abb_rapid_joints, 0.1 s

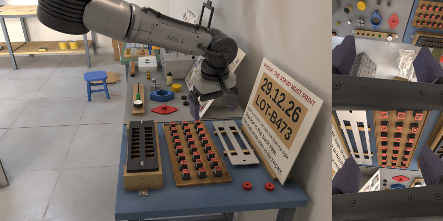R joints 37 80 -58 98 85 -66 88, 418 -508 207, 4 13 -99, -95 -30 -8, 94. L joints 97 8 -82 97 98 -98 90, 444 -63 483, 0 0 -100, 0 -100 0, 94. Torso joints 417. Base. Camera 274 -1141 546, 3 88 -48, 100 -3 0
T_ROB_R: MoveAbsJ [36.8,79.5,-57.8,98.4,85.2,-66.5,87.8], vmax, fine, tool0;
T_ROB_R: g_MoveTo 94.0;
T_ROB_L: MoveAbsJ [97.1,8.4,-82.0,97.1,98.2,-98.1,89.7], vmax, fine, tool0;
T_ROB_L: g_MoveTo 94.0;
Set_torso [416.6];
Set_base [0.0,0.0,0.0];

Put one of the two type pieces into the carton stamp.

T_ROB_R: MoveAbsJ [40.3,74.9,-66.7,92.8,80.6,-63.2,95.1], vmax, fine, tool0;
